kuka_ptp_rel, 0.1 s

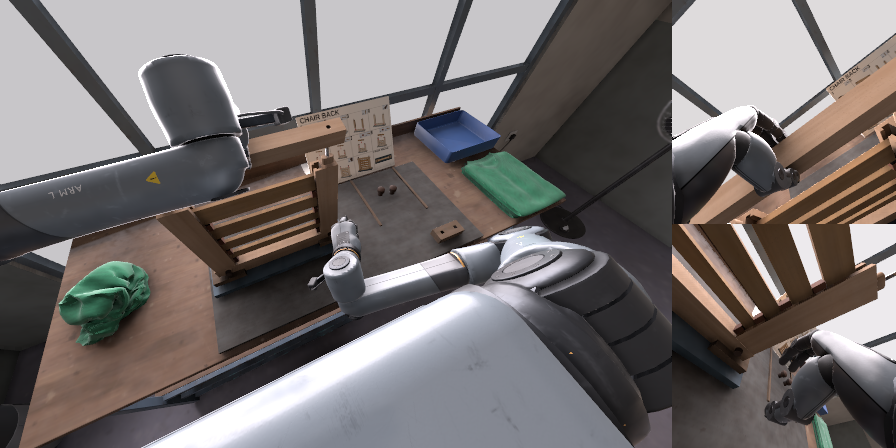R joints 16 54 -75 128 -28 -101 84, 411 -202 170, 22 -46 -86, 94 -14 31, 58, tips 17 10 124, 27 84 125, 6 84 125, -13 41 66. L joints 78 48 -65 128 42 -96 90, 532 -11 455, 22 -1 -98, -98 1 -22, 32, tips 17 -21 124, 26 -70 125, 6 -70 125, -15 -70 121. Torso joints 795. Base. Head -24 55. Camera 117 -30 739, 52 -23 -82, -41 -91 0

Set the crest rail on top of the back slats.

R: GRIP(58.1)
L: PTP_REL {A1 -0.83, A2 0.28, A3 -0.40, A4 0.04, A5 -0.79, A6 1.15, A7 -0.22}
L: GRIP(17.0)
